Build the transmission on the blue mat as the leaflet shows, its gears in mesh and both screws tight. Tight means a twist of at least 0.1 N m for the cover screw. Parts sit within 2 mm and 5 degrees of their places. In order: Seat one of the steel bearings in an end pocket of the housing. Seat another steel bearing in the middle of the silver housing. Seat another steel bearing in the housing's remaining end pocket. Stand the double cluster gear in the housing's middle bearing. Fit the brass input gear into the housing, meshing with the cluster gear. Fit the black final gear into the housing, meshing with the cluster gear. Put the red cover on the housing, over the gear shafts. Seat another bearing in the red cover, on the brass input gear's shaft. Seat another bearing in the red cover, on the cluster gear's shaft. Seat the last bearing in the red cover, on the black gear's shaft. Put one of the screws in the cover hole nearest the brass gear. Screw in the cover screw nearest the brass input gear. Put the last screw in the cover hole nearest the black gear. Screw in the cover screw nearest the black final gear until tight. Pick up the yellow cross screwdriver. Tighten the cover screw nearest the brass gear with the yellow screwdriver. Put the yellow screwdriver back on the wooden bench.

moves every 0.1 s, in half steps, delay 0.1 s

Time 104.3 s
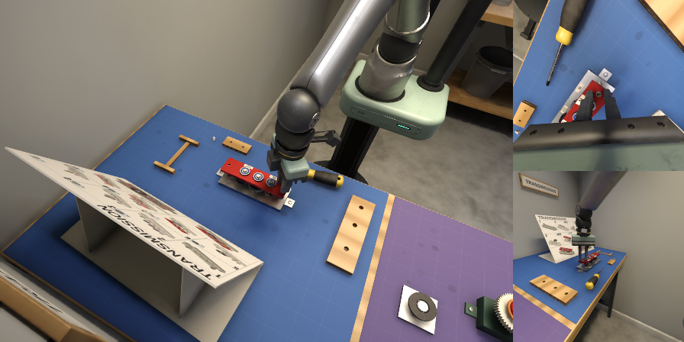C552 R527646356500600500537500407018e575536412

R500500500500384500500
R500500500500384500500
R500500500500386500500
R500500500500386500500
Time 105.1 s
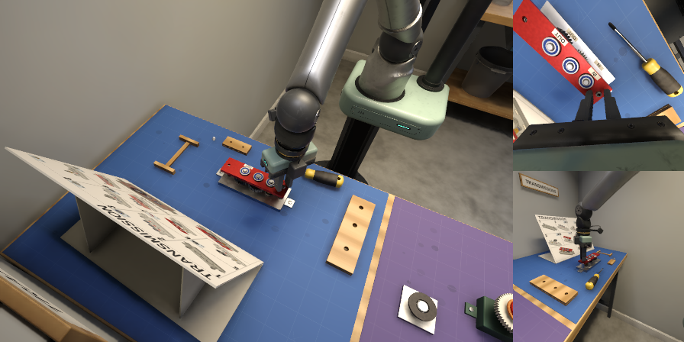C552 R527646356500600500584500555018e563537422

R500502500500384500500
R500504500500384500500
R498504500500402500482
R500502500500484500500
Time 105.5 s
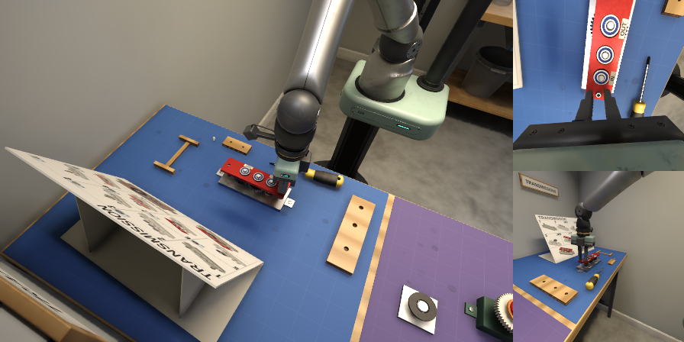C552 R527647356500600500511500599018e556540427

R502500500500570500500
R502500500500608500500
R502500500500616500500
R502500500500616500500
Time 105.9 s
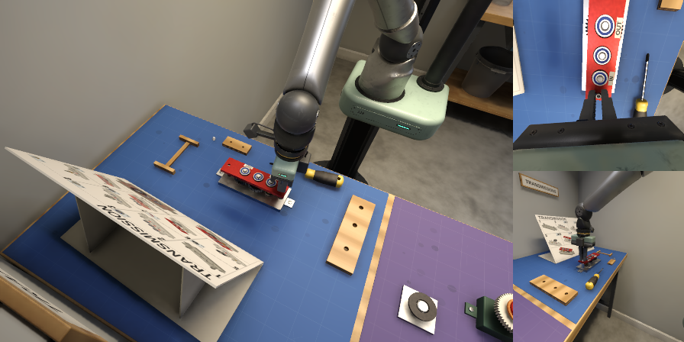C552 R527647356500600500539500592009e558539425

R500500498500616500500
R500500498500616500500
R500500498500616500500
R500500498500614500500
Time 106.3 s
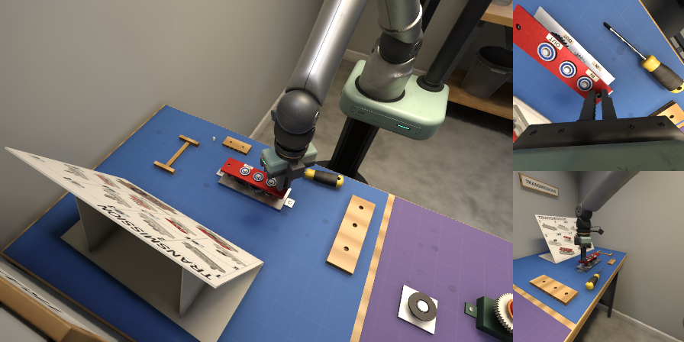C552 R527647356500600500593500538009e565537420

R498500498500614500500
R498500498500616500500
R498500498500616502500e523498481
R498500498500614502500
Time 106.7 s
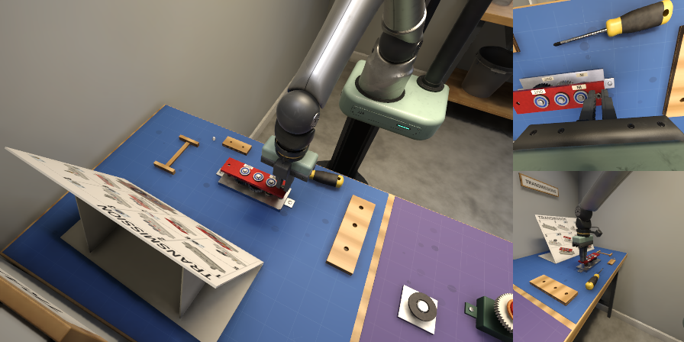C552 R527647356501600500582500443009e571536415

R496500498500614500500
R496500500500616500500
R496500500500616502500
R496500500500616502500
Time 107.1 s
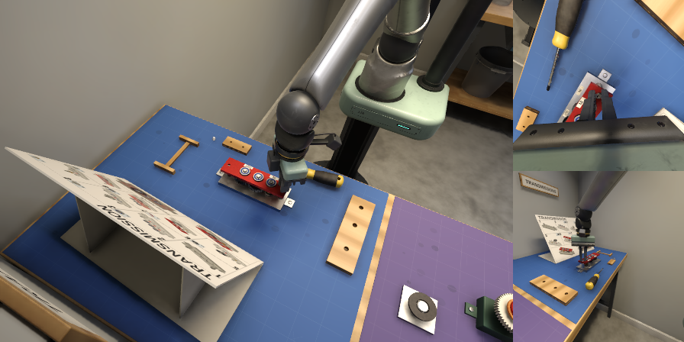C552 R527647356501600500508500400009e576536410

R496500500500616502500
R496500501500616502500
R498500502500606500500
R498500502502566500500
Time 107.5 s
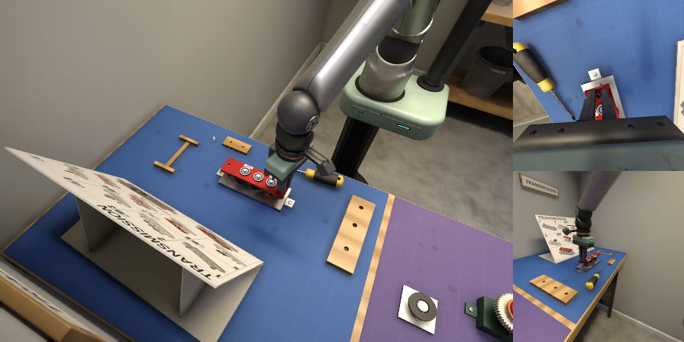C552 R527647355500600500427500431009e583537405

hold
hold
R498500502500500500500
R498498502500492500510
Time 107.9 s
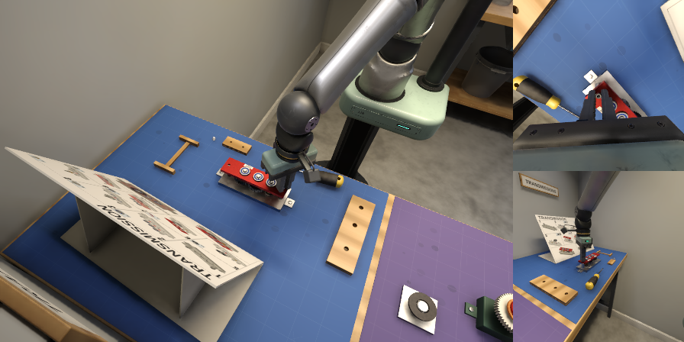C552 R527647355500600500411500455009e585538403

R498498502500450500508
R498496502500406500500
R500496500500386500500
R500496500500384500500
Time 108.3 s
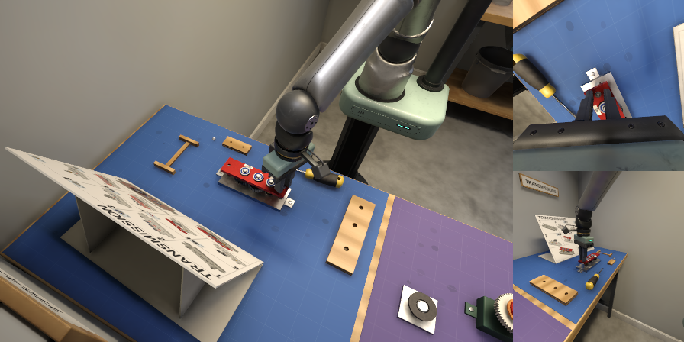C552 R527647356500600500433500426017e582537406

R500498500500384500500
R500500500500386500500
R500500500500386500500
R500500500500384500500
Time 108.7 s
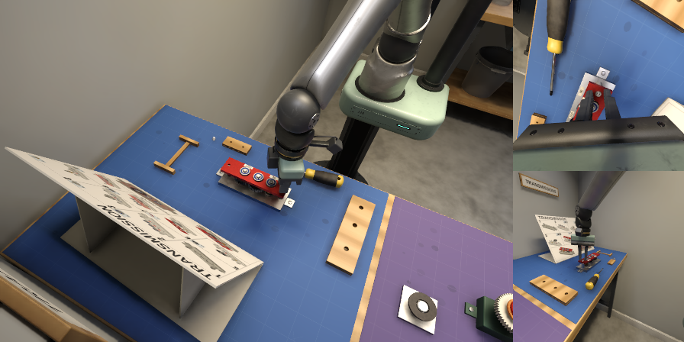C552 R527646356500600500515500401017e577536411

R500500500500384500500
R500500500500386500500
R500500500500384500500
R500500500500384500500
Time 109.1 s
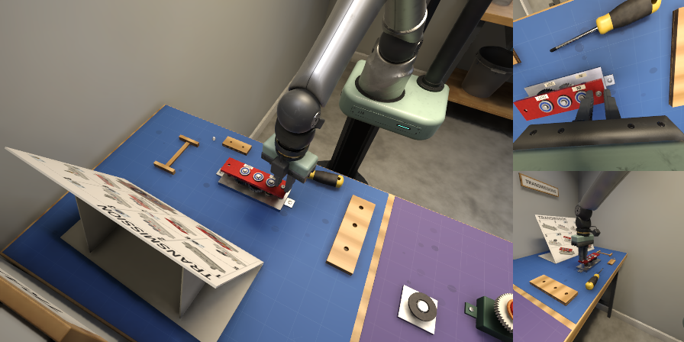C552 R527646355500600500586500449017e571536415

R500500500500386500500e467506526
R500500500500386500500
R500502502500386500500
R502502500500384500500
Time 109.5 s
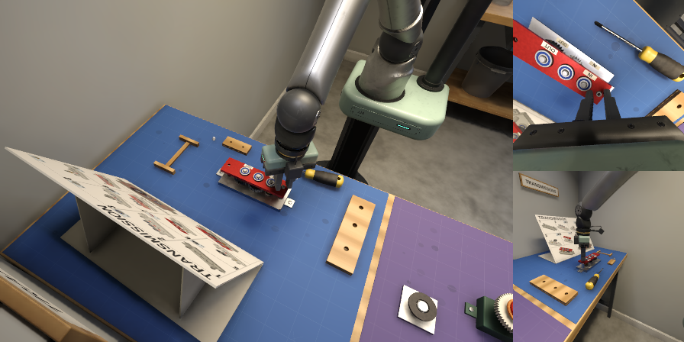C552 R527646355500600500594500535017e564537421

R500502500500384500500
R500504500500386500500
R500504500500386500500
R500502500500402500483
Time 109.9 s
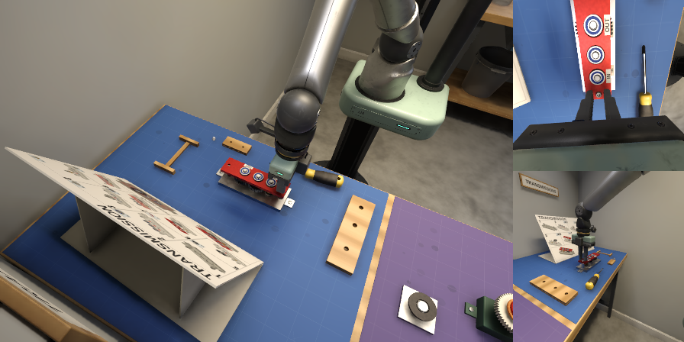C552 R527646355500600500543500591017e558539426

R500502500500484500500
R500502500500570500500
R500502500500608500500
R500502500500616500500
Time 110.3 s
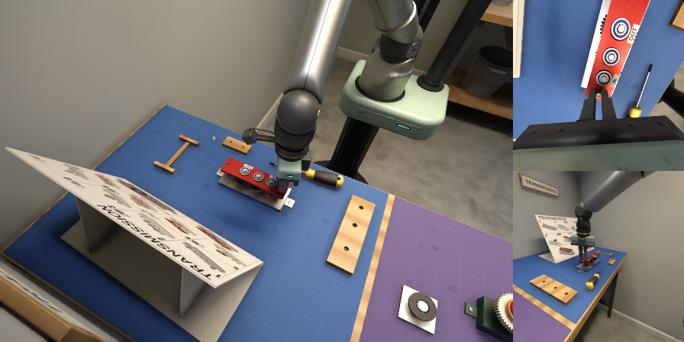C552 R527647356500600500518500598009e557540426

R500502500500616500500
R500502500500616500500
R500502500500616500500
R500502500500614500500
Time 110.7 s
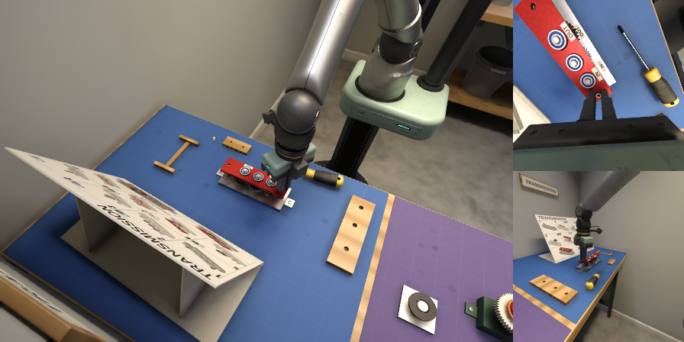C552 R527647356500600500588500548009e564537421

R500502500500616500500
R498502500500616500500
R498502500500614500500
R498502500500614500500e521500480
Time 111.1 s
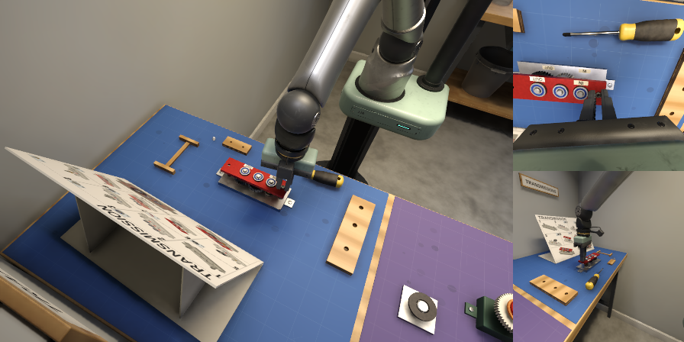C552 R527647356500600500593500462009e570536416

R498502500500616500500
R498502500500616500500
R498502500500614500500
R498502500500614500500
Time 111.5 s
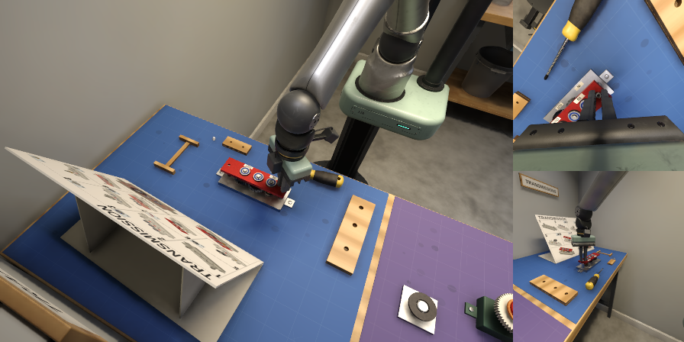C552 R527647356500600500529500404009e575536412

R498502500500616500500
R498502500502616500500
R498502500502616500500
R498502500500606500500
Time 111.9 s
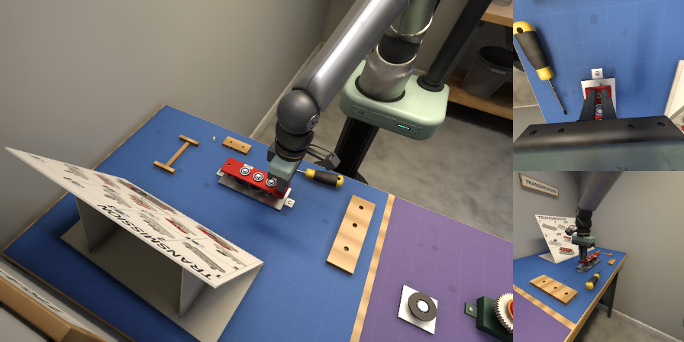C552 R527647355500600500444500417009e582537406

R498502500500566502500
hold
hold
R498502502500500500500
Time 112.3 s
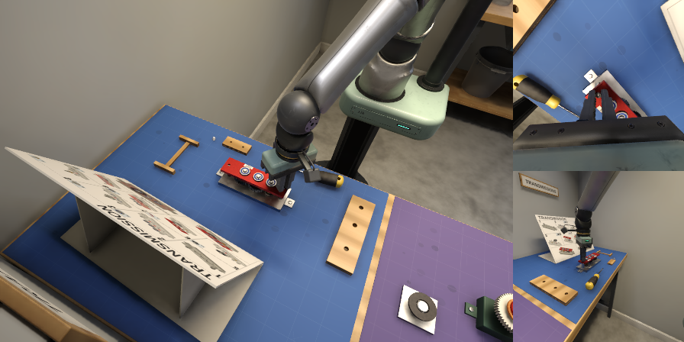C552 R527647355500600500411500455009e585538403

hold
R498502502500492500510
R498500500500450500508
R500496500500406500500
R500494500500388500500
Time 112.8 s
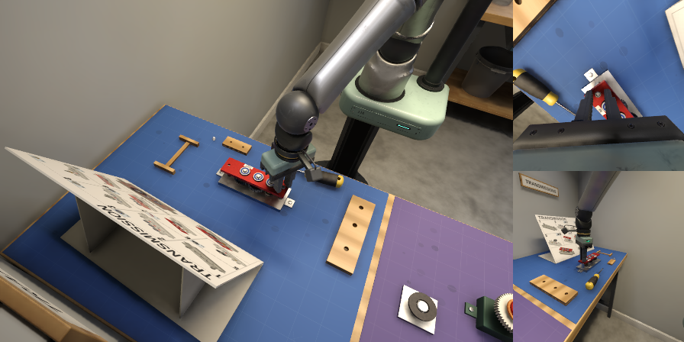C552 R527647356500600500414500449019e584538404

R502496500500384500500
R500498500500384500500
R500498500500384500500
R500500500500386500500
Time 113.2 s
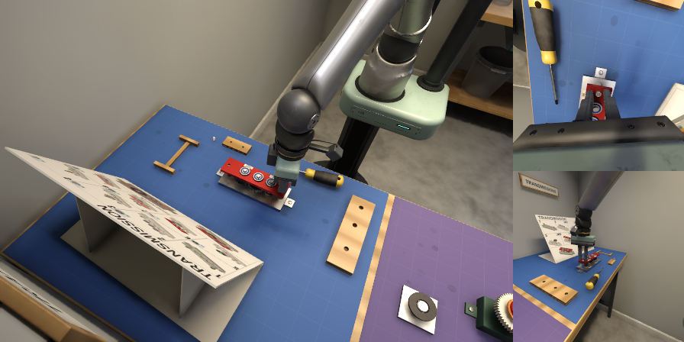C552 R527646356500600500493500400017e578536409

R500500500500386500500
R500500500500384500500
R500500500500384500500
R500500500500386500500e467504526
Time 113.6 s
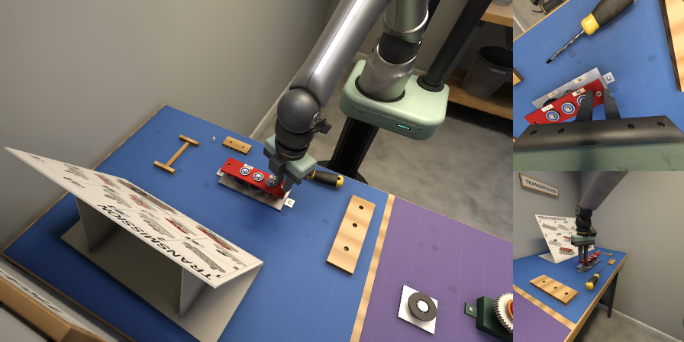C552 R527646356500600500565500424017e573536414

R500500500500386500500
R500500500500384500500
R500502500500384500500
R500502500500386500500
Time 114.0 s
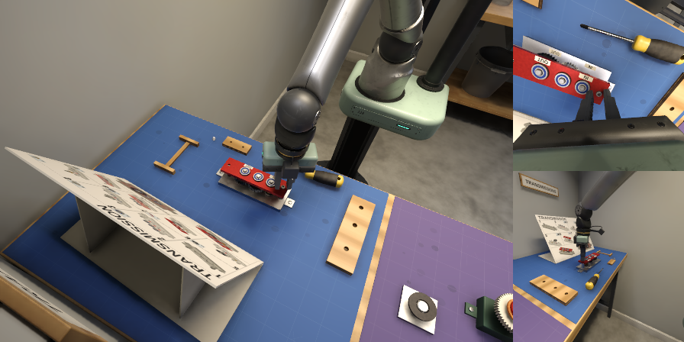C552 R527646355500600500599500513017e566536420

R500502500502386500500
R500502500502384500500
R500504500500384500500
R500504502500386498500
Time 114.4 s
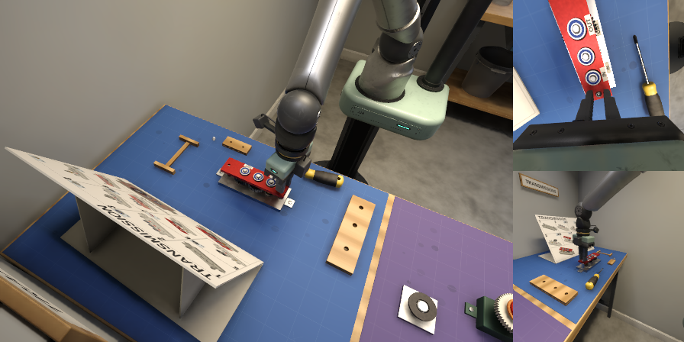C552 R527647355500600500552500585017e560539424

R500504500500402500483
R500502498498482500500
R502502500500570500500
R502502500500610500500
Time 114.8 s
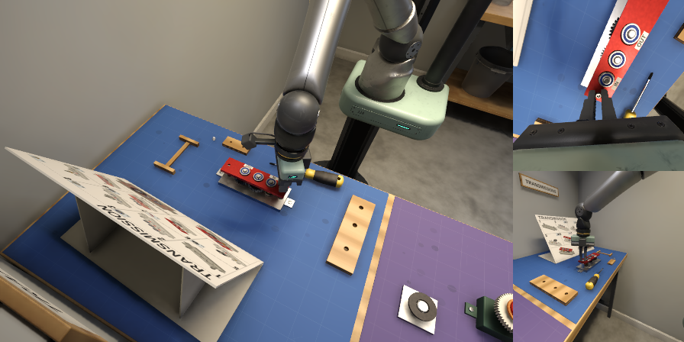C552 R527647356500600500499500600009e555541427

R500502500500616500500
R500502500500616500500
R500502498500616500500
R500502498500616500500
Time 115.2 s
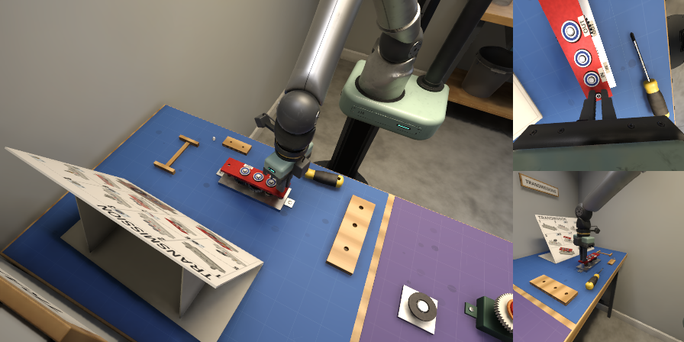C552 R527647356500600500575500566009e562538422

R500502498500614500500
R500502498500614500500
R498502498500616500500
R498502498500616500500
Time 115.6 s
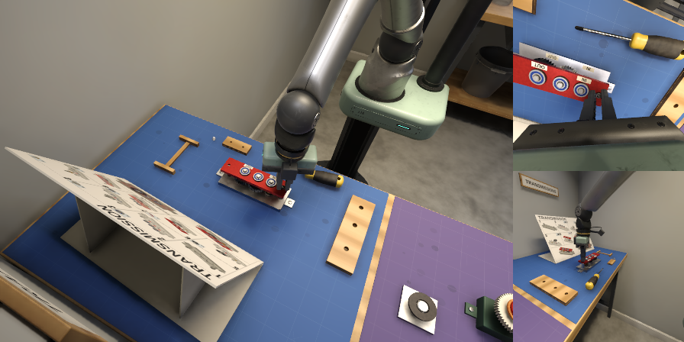C552 R527647356500600500599500484009e569536417

R498502498500616500500e520498482
R498502498500616502500
R498502498500616502500
R498502500500614502500
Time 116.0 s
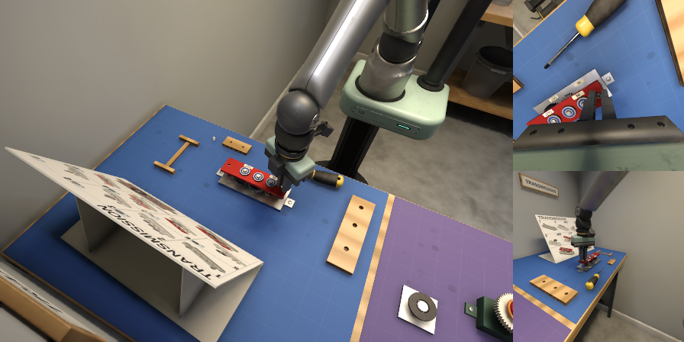C552 R527647356500600500550500413009e574536412

R496502500500614500500
R496502500500616500500
R498502500500616502500
R498502502500614502500
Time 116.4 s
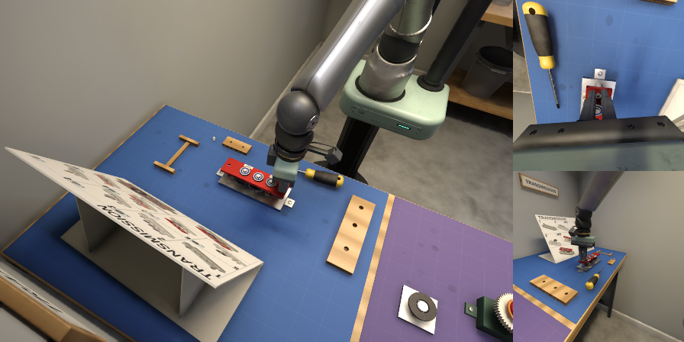C552 R527647355501600500464500407009e580537407

R498502502500608500500
R498502502500566500500
R498502502502522500500
hold
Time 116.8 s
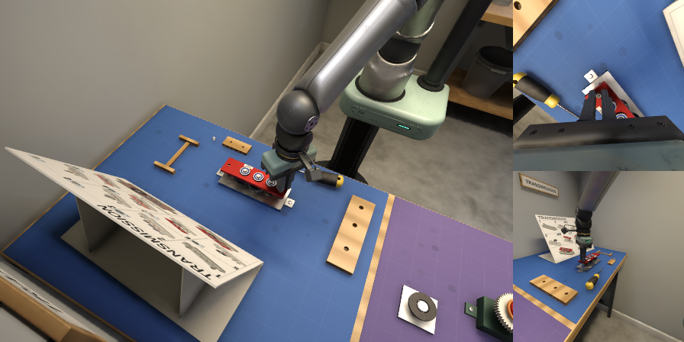C552 R527647355500600499411500454009e585538403

hold
R498498502500450500510
R498496502500400500509
R498494502500384500500
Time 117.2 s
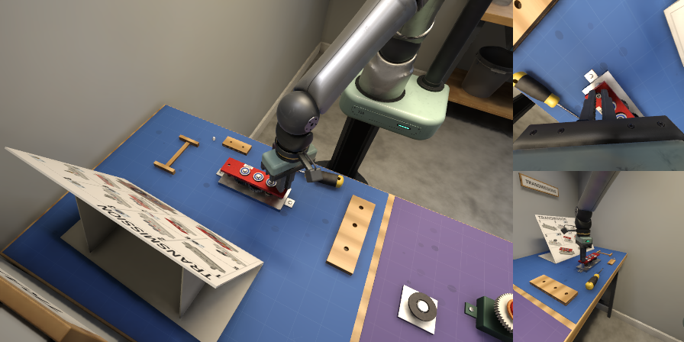C552 R527647355500600500413500451009e584538404

R502496500500384500500
R500498500500386500500
R500498500500384500500
R500498498500384500500
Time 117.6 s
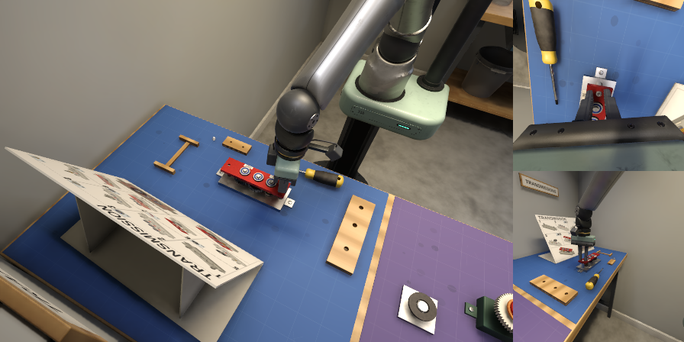C552 R527646356500600500482500402018e578536409

R500500500500386500500
R500500500500386500500
R500500500500384500500
R500500500500384500500
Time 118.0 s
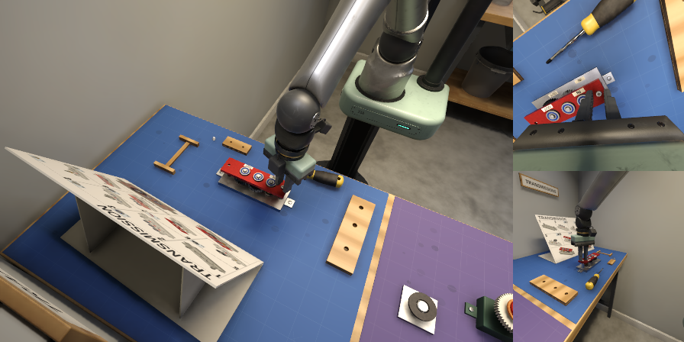C552 R527646356500600500565500424018e573536414

R500502500500386500500
R500500500500386500500
R500500500500386500500e467508526
R500502500500386500500
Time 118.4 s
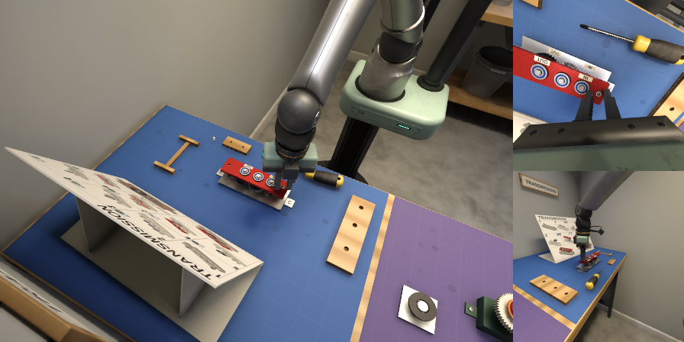C552 R527646355500600500599500513018e567536419

R500502502500384500500
R500504500500384500500
R500504500500386500500
R500504500500386500500
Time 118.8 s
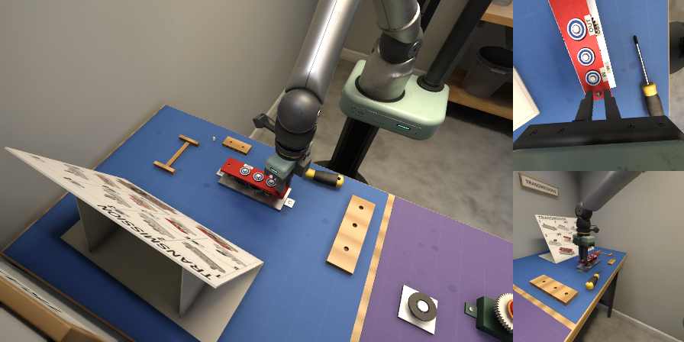C552 R527647356500600500552500585018e560538424

R500504500500400500482
R500504500500482500500
R500502500500572500500
R500504500500610500500
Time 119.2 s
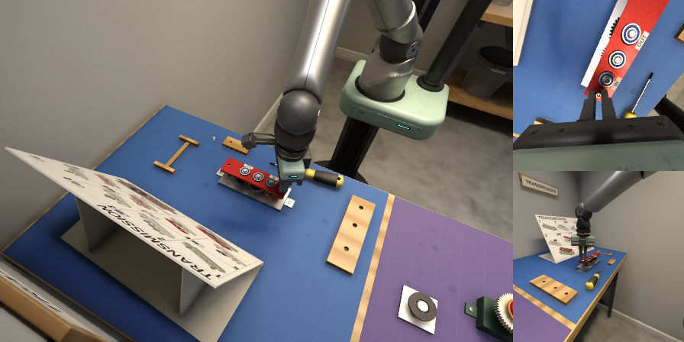C552 R527647355500600500493500600009e556540427

R500504500500616500500
R500504500500618500500
R500504500500616500500
R500504500500616500500
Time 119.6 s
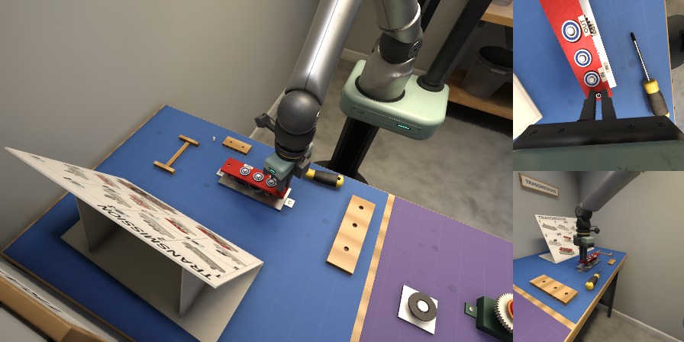C552 R527647356500600500567500574008e562538422

R500504500500618500500
R500502498500616500500
R500502498500616500500
R498502498500616500500
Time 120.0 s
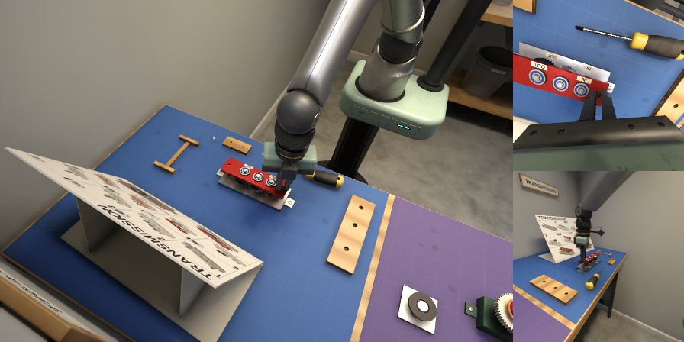C552 R527647356500600500599500484008e569536417

R498502498500618500500
R498502500500618500500
R498502500500616502500
R498502500500616502500
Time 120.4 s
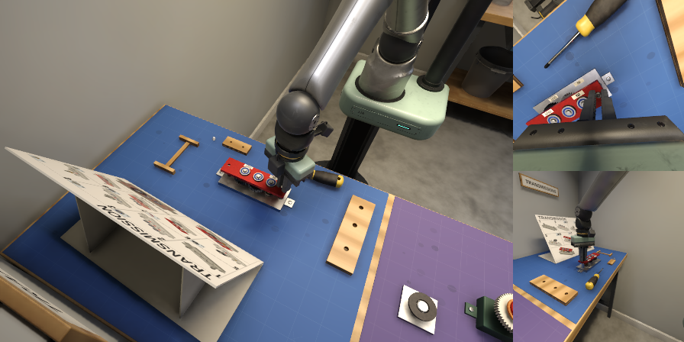C552 R527647356501600500550500413008e575536412

R498502500500618500500
R498502500500618500500e521504480
R498502500500616502500
R498502500500616502500
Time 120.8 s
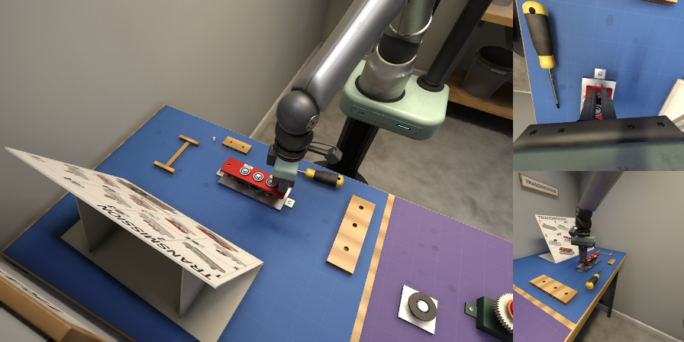C552 R527647355501600500464500407009e580537407

R498502502500608500500
R498502502500566500500
R498502502502522500500
R498502502502504500500
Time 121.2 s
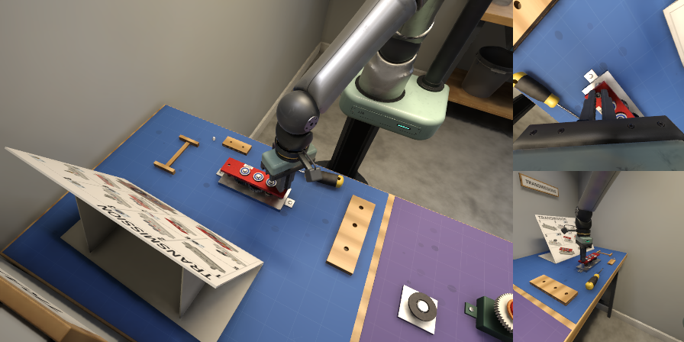C552 R527647355500600499413500451008e585538403

hold
R498502502500492500510
R498500502500450500509
R500496500500404500500
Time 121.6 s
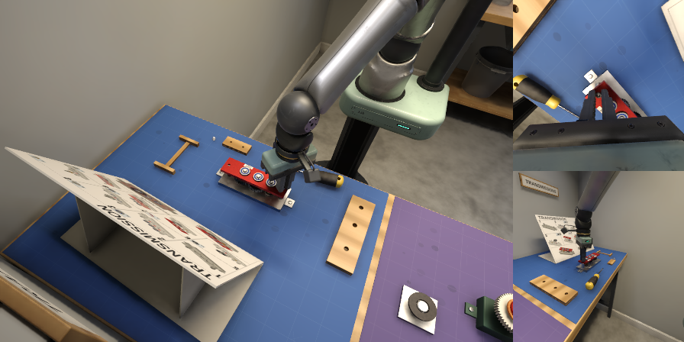C552 R527647355500600500411500455009e585538403

R500492500500386500500
R500494500500384500500
R500498500500384500500
R500498500500382500500
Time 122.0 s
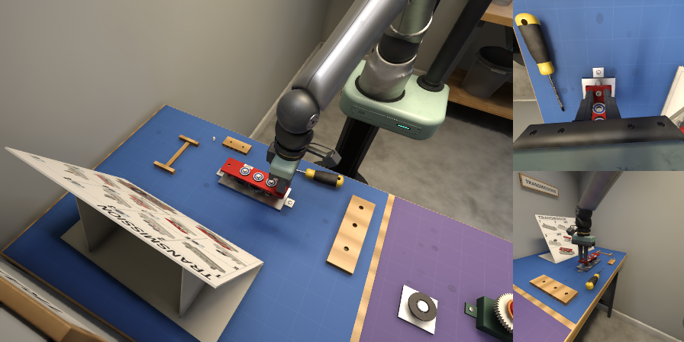C552 R527646356500600500472500404017e580536408

R500498500500382500500
R500500500500384500500
R500502500500384500500
R500502500500384500500
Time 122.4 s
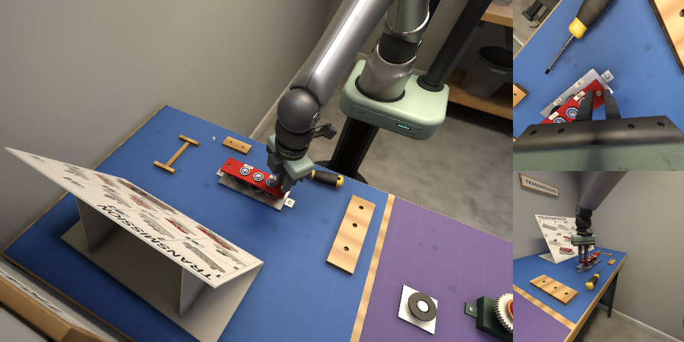C552 R527646356500600500558500418017e574536413

R500504500500384500500
R500506500500384500500
R500506500500384500500
R500506498500398500482
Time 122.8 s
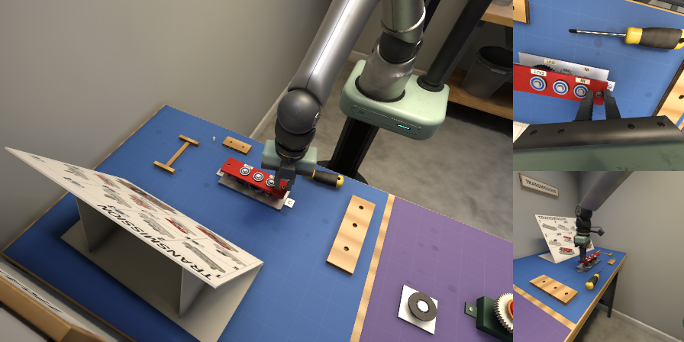C552 R527647356500600500599500483017e568536418

R500506498500476498500
R500506498500562498500
R500504500500598500500
R500504500500606500500
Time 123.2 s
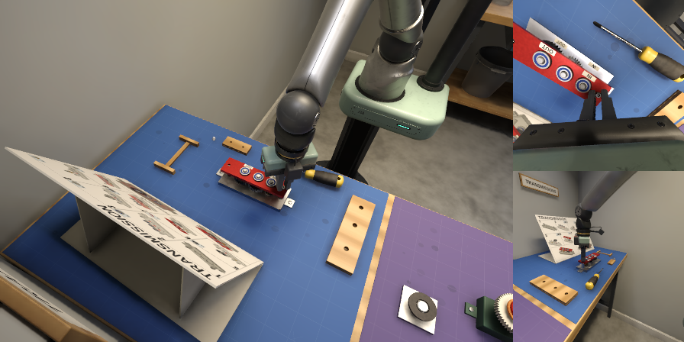C552 R527647356500600500599500514009e567537418

R498504500500608500500
R498504500500606500500
R498504500500606500500
R498504500500608500500
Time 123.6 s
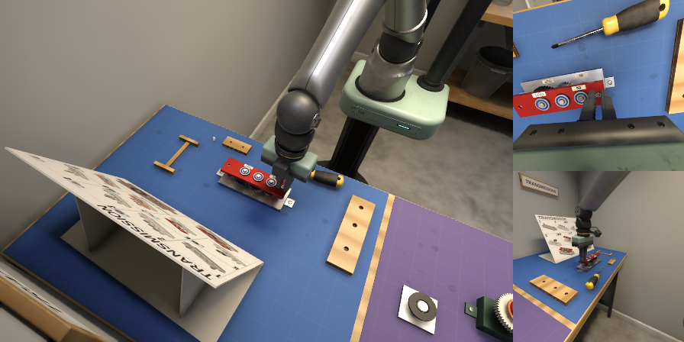C552 R527647356500600500580500439009e572536414

R498504500500608502500
R498504500500606502500e521502480
R498504500500606500500
R498504500500608500500
